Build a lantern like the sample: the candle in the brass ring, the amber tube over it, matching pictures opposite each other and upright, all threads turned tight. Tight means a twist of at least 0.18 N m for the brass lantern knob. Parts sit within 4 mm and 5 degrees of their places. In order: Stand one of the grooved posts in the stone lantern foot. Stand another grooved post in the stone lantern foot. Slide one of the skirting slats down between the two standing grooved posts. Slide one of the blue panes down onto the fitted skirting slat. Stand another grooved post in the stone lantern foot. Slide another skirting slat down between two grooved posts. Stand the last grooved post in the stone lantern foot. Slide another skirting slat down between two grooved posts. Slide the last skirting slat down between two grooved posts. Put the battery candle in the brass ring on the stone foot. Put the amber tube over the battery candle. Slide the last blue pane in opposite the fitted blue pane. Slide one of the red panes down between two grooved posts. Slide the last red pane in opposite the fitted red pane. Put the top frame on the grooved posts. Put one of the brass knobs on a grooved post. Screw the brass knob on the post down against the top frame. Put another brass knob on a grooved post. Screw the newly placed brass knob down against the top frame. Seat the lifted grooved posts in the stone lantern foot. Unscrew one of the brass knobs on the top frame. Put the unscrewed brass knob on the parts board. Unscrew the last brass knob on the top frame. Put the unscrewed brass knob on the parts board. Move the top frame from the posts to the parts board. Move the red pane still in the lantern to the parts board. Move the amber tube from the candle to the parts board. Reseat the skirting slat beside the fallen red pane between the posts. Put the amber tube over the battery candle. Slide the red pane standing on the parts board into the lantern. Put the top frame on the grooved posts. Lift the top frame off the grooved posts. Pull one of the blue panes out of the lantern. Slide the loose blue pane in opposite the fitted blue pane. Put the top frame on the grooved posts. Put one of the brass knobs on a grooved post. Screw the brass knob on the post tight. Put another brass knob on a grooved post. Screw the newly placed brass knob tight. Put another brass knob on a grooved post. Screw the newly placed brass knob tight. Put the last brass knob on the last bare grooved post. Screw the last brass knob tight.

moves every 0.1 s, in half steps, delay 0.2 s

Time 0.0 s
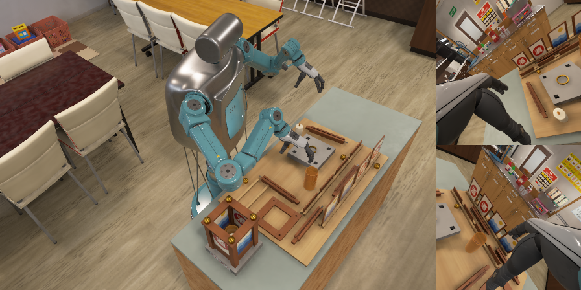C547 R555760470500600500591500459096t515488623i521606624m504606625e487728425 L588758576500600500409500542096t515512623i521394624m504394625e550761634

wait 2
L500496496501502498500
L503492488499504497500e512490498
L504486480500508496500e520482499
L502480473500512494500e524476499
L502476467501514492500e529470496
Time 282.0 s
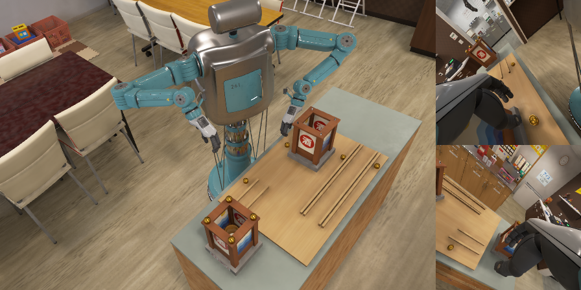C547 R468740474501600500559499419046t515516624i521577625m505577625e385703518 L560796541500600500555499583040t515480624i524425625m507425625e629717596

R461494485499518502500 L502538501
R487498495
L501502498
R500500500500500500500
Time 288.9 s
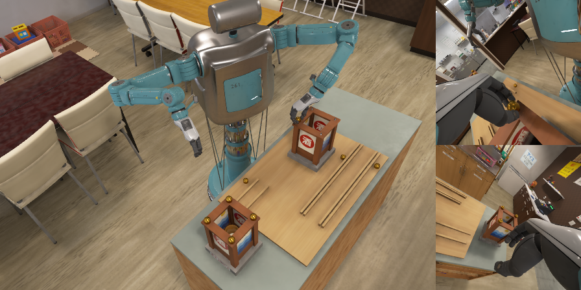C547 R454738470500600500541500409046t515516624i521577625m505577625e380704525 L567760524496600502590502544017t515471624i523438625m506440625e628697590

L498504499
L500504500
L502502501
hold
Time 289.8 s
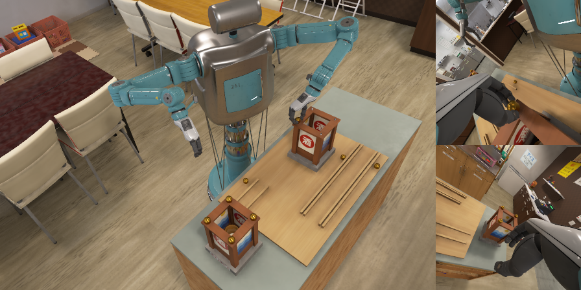C547 R454738470500600500541500409046t515516624i521577625m505577625e380705525 L567761524505600496590497544017t515471624i523438625m506440625e627694590

hold
L500502500
L502504501
L502508501
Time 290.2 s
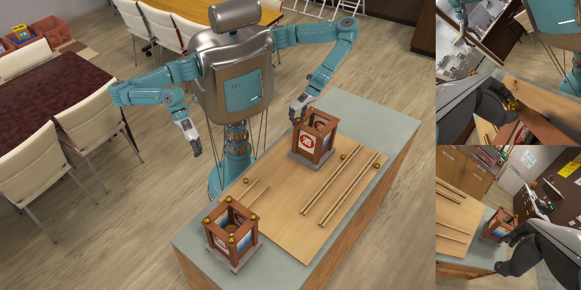C547 R454738470500600500541500409046t515516624i521577625m505577625e380705525 L567761524505600496590497544017t514470624i523438625m506440625e627694590

L500512500
hold
L500504500
hold
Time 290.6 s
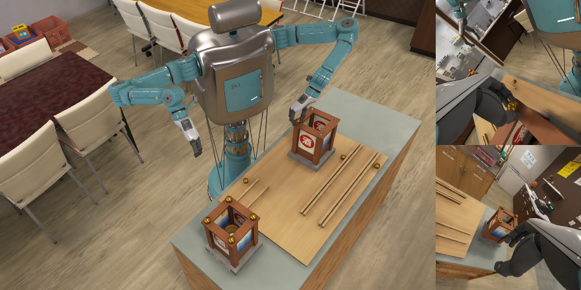C547 R454738470500600500541500409046t515516624i521577625m505577625e380705525 L567763524505600496590497544017t514470624i523438625m506440625e627695590

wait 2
L500500500500498500500t501490498i499505499m500504499
L500500500502496501500t501500500i500501500m500501500
L502502501505496504500t500501500i500499500m500499500
L504504501507504509500t500499500i500500499m500500499
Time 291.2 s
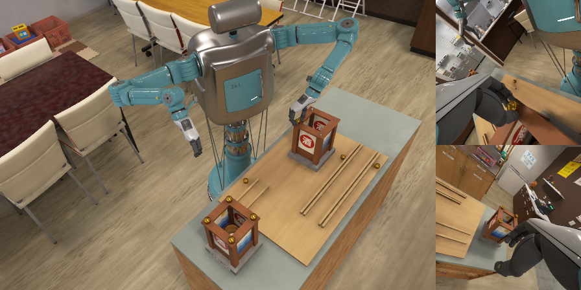C547 R454738470500600500541500409046t515516624i521577625m505577625e380705525 L567763524505600496590498544017t514471624i523438625m506440625e628695590

L504504501506532507500
L502504501503556503500t500498500i500501500
L501502498500546500500
L501500498500528500500t500499499
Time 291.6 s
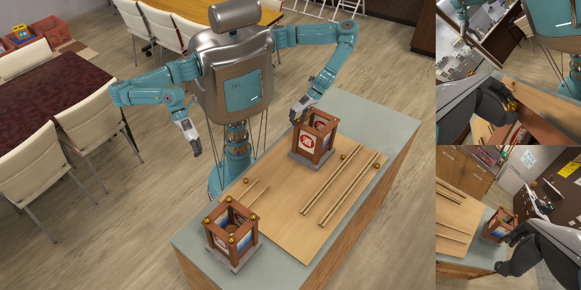C547 R454738470500600500541500409046t515516624i521577625m505577625e380705525 L567763524500600500593500537020t514473625i523437625m506439625e628698589

L500500500501552498500t500498499m500500501e484504459
L500500500501588498500
L499500497500606500500i499503499e458512417
L499502497500610500500
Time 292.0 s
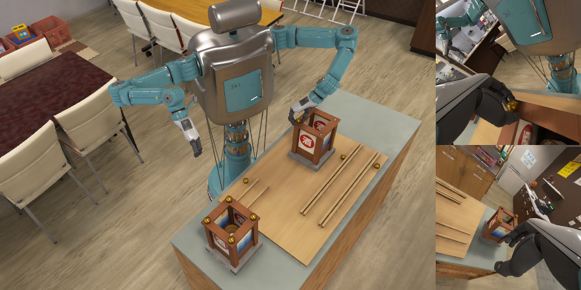C547 R454738470500600500541500409046t515516624i521577625m505577625e380705525 L568763524500600500600500503020t514472624i524436626m506439625e625700582

L500502500500612500500t500497499e440500416
L500500500500612500500i500503499
L500500500498612499500e442490439
L498500499498612499500i500504499
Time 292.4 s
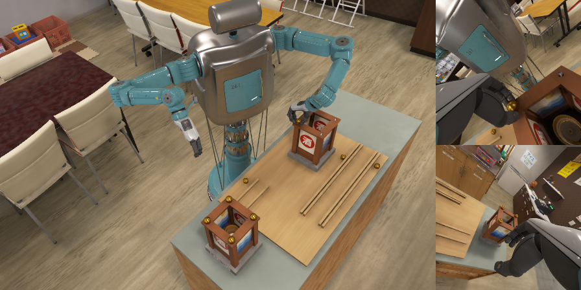C547 R454738470500600500541500409046t515516624i521577625m505577625e380705525 L567763524500600500572500430020t514472624i523437625m506439626e615702564

L500500500499612497500e450472459
L499500502501610498500e455468467
L498498499501610498500i499504499e459452478
L498500499500602500500t500501500i499500499m500497499e469458486
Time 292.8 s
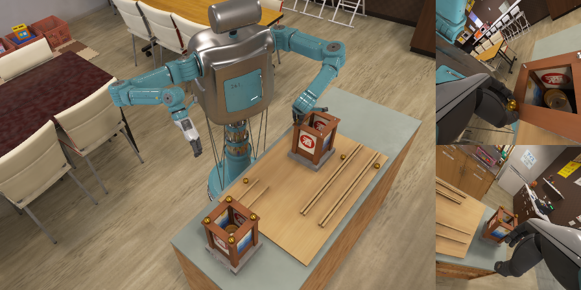C547 R454738470500600500541500409046t515516624i521577625m505577625e380705525 L567764524500600499497499400019t514472624i523437625m506439626e604700553

L500500500500564500500t500505500i500495499m500491499
L500500500500514500500t501506500i500493500m500491500
L500500500500454500500i501493500
L500500500499410502500t501502501i501496501e516512508
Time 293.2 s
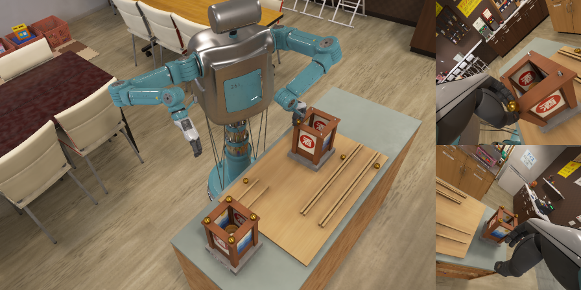C547 R454738470500600500541500409046t515516624i521577625m505577625e380705525 L567763524500600499435500424023t514474624i523436625m506436625e597692550

L502500501499392502500t501500500m501499500
L502500501500390500500e535512525
L502500501502388501500
L503500499502388501500e550504543
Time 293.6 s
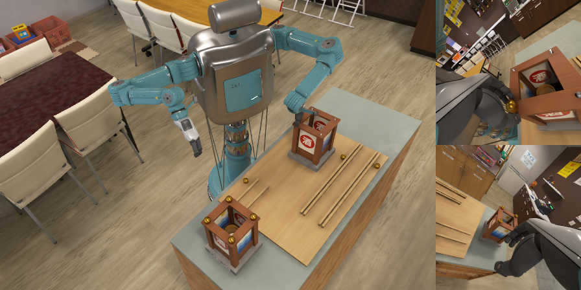C547 R454738470500600500541500409046t515516624i521577625m505577625e380704525 L567763524500600499482499402034t515478624i524429625m506430625e601695551

L502500501500390500500
L501498503500390500500t500498500i500502500m500502500e560500566
L501498503499390502500t500497500e560492577
L502500501499390502500t500499500i500502500
